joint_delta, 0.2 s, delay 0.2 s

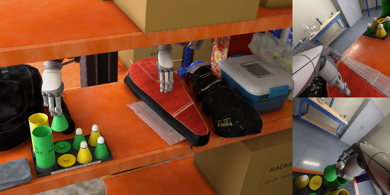R joints 74 73 -55 70 63 -73 45, 772 -595 270, 6 -3 -100, 86 -50 7, 18, tips 16 34 134, 26 70 136, 7 66 135, -11 46 61. L joints 76 26 -53 100 50 -89 56, 679 -64 187, 0 0 -100, -92 40 0, 104, tips 9 10 133, 25 -112 135, 6 -113 135, -11 -113 131. Torso joints 689. Base. Camera 1847 -938 1064, -69 47 -55, 53 84 5

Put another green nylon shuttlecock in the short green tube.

R503513489424534542421485t501512497i499494498m500496498r500501500 L499501500501500500500500t500500500m500500500r500500500 B500500500
